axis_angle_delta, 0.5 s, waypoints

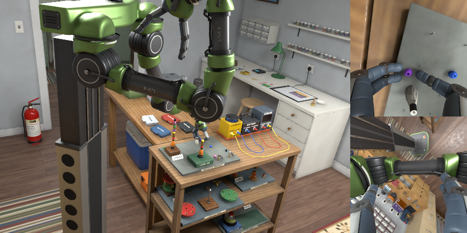R 307 -206 1678, -37 -2 -93, 93 -1 -37, 126, tips 0 -75 145, 12 74 147, -12 74 147. L 340 656 879, 9 4 -99, 82 -56 5, 24, tips 0 21 129, 12 -20 130, -12 -20 130. Base. Camera 586 -1089 1884, -22 87 -44, 96 28 8

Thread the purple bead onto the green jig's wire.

right position: 0.0 0.0 0.0; rotation: -0.84 0.54 0.02 0.1; thumb: 0.0 0.0 0.0
left position: 0.0 0.0 -0.1; rotation: -0.79 -0.30 0.54 0.1; gripper: 1.4; thumb: 0.0 -0.6 0.0; index: 0.0 0.6 0.0; middle: 0.0 0.5 0.0
base: 0.0 0.0 0.0
